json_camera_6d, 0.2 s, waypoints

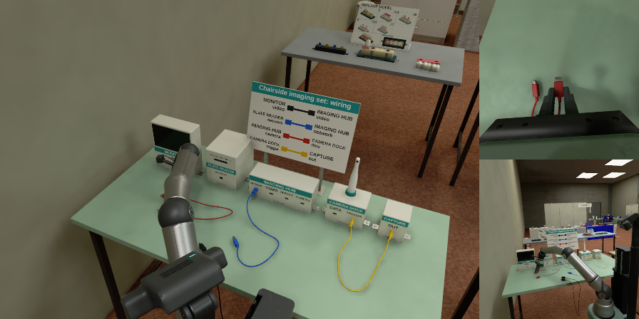R -277 137 1546, -42 71 57, 10 -58 80, 16. Base. Camera 1071, 0 -81 -59
{"arm": {"position": [-0.277, 0.137, 1.546], "rotation": [-0.900, -0.398, -0.177, 0.100, -0.585, 0.805], "gripper": 0.016}, "base": [0.000, 0.000, 0.000]}

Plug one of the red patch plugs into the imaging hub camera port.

{"arm": {"position": [-0.237, 0.078, 1.491], "rotation": [-0.852, -0.523, -0.007, 0.335, -0.555, 0.761], "gripper": 0.009}, "base": [0.000, 0.000, 0.000]}
